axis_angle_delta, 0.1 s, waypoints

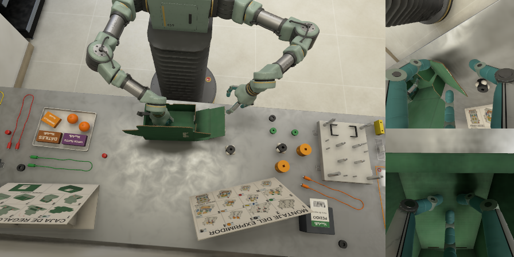R 536 -54 17, 1 0 -100, -89 46 -1, 29, tips 0 -23 146, 20 11 146, -19 11 146. L 464 280 151, 2 -31 -95, 0 95 -31, 78, tips 0 47 147, 41 -24 147, -40 -24 147. Base. Camera 912 103 1149, -30 0 -95, -7 100 2

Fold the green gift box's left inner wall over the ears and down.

right position: 0.0 -0.1 -1.1; rotation: 0.67 0.52 0.53 0.2; gripper: 3.0; thumb: 0.0 -0.1 0.1; index: 0.0 0.1 0.1; middle: -0.1 0.0 0.0
left position: 0.0 1.9 -0.4; rotation: -0.15 0.44 0.88 2.3; gripper: 7.9; thumb: 0.0 0.0 0.0; index: 0.0 0.0 0.0; middle: 0.0 0.0 0.0
base: 0.1 0.0 0.0
